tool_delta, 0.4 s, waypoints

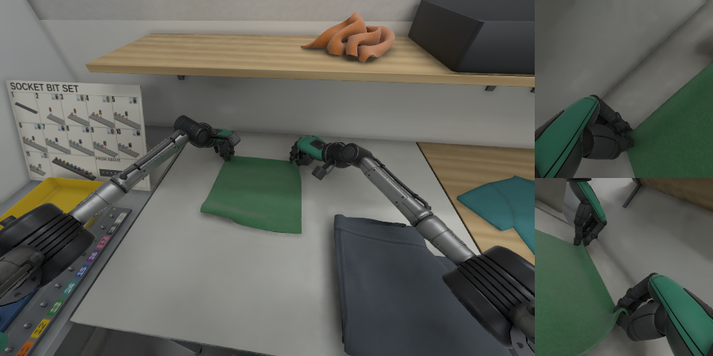R 85 467 537, -28 89 35, -56 -45 69, 0, tips 16 44 123, 23 54 126, 5 53 125, -12 48 122, -28 50 109. L -139 465 570, 4 99 13, -27 13 -95, 0, tips 16 -41 125, 22 -55 127, 2 -49 125, -12 -47 122, -28 -49 109. Base. Head 8 38. Camera 1295, -1 71 70, 100 2 0

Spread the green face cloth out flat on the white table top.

R487511505502497506500t504533481i496477489m500490495r500501500 L497481503501500500500t504459476i497527487m502511494r500500500l500500500 B500500500 E498497
